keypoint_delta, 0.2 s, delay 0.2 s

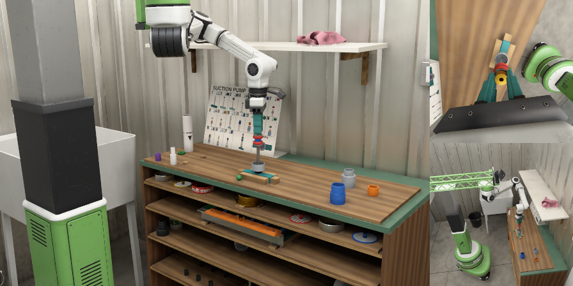R 148 399 1668, -1 100 0, -23 0 -97, 25. Base. Camera 607, -1 26 97, 100 3 0

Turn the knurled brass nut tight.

R500499500502501510498501491 B500500500
